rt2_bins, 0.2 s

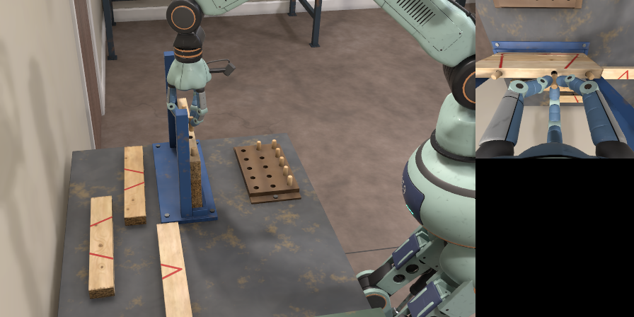R 569 -68 207, 0 0 -100, 34 94 0, 7, tips 0 -12 146, 10 6 146, -10 5 146. Base. Camera 488 1095 876, -2 -83 -56, -100 2 1

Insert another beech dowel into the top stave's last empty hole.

0 129 128 126 128 128 128 255 128 128 128 128 128 128 128 128 128 128 128 128
